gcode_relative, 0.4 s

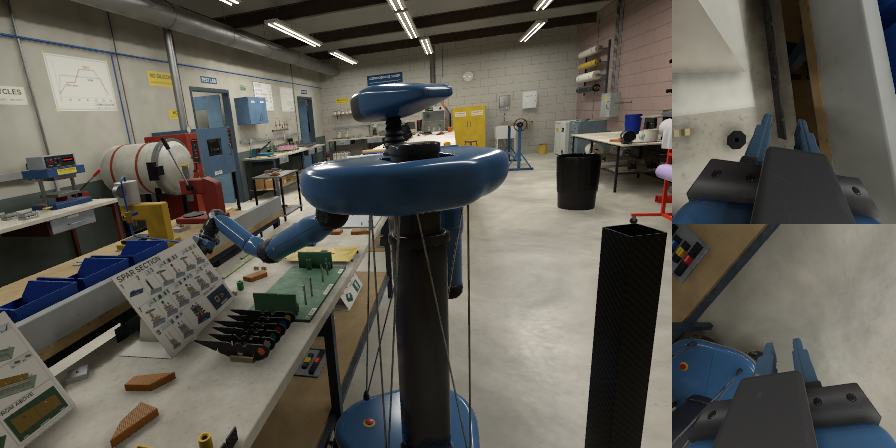R 423 -350 681, 31 15 -94, 43 -90 0, 26. L 494 744 905, -25 57 -78, 71 66 25, 34. Base. Camera -1193 509 1434, 94 -22 -25, -25 -96 -9

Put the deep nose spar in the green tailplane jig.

T2 G91 G1 X-9.8 Y47.4 Z2.9 A2.2 B-3.6 C13.0 S34.4
